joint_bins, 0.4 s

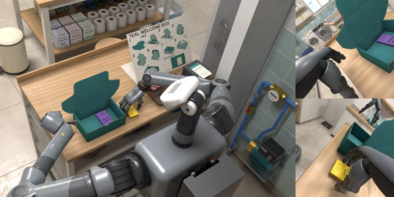R joints 43 58 -54 92 102 -58 -60, 555 -177 24, 1 2 -100, 6 100 2, 60, tips 17 9 124, 27 85 125, 6 85 125, -16 85 121. L joints 31 77 -48 123 48 -47 47, 559 221 123, 1 -8 -100, -96 28 -3, 96, tips 17 13 122, 29 -106 124, 6 -107 125, -18 -107 121. Torso joints 745. Base. Camera -357 536 1357, 51 -45 -73, -57 -81 10

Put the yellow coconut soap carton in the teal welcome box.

127 127 128 126 127 129 127 148 128 130 128 128 125 128 128 125 128 128 125 128 128 128 128 128 128 128 128 255 128 128 128 128 128 128 128 128 128 128 128 128 128 128 128 128
